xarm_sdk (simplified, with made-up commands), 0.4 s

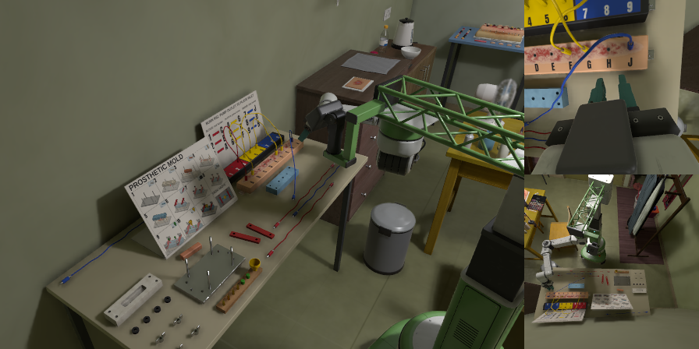R 923 -168 103, 42 24 -88, 40 -92 -6, 26. Base. Camera -274 1103 1086, 63 -53 -57, -65 -76 -1
arm.set_servo_cartesian([923.2, -167.5, 102.8, -176.1, -28.6, 21.5])
arm.set_gripper_position(237)
base.move(0.0, 0.0, 0.0)

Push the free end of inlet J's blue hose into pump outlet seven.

arm.set_servo_cartesian([864.1, -97.4, 126.3, -176.7, -11.0, -2.9])
base.move(0.0, -0.1, 0.0)
